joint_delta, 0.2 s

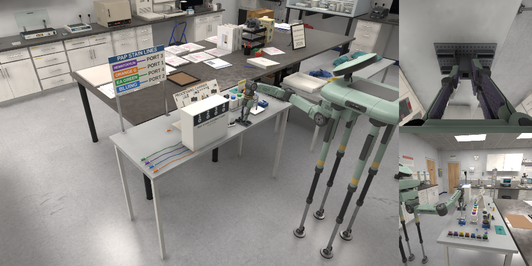R joints 12 92 -69 90 97 -98 -18, 675 337 938, -4 24 -97, -99 -15 0, 22. Torso joints 601. Base. Camera -598 1728 2023, 66 -50 -55, -61 -79 -1

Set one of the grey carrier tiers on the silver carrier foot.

R494513513489509487500479
